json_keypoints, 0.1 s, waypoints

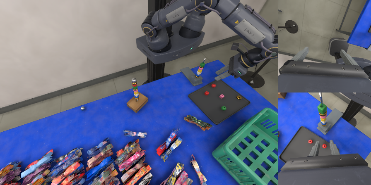R 487 -74 92, -42 -29 -86, -57 82 0, 35. L 406 400 323, 0 0 -100, 0 -100 0, 110. Base. Camera 698 -641 607, -54 25 -80, 51 86 -8
{"right": {"points": [537.3, -40.0, 195.6, 502.6, -96.7, 92.0, 471.7, -51.7, 92.1]}, "left": {"points": [406.6, 400.6, 442.7, 406.4, 335.4, 322.8, 406.4, 465.4, 322.6]}, "base": [0.0, 0.0, 0.000]}

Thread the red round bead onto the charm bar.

{"right": {"points": [548.1, -48.8, 162.6, 505.9, -99.5, 58.7, 481.8, -50.5, 58.9]}, "left": {"points": [406.1, 400.7, 442.8, 406.0, 335.6, 322.9, 406.0, 465.6, 322.8]}, "base": [-0.1, -0.1, 0.000]}
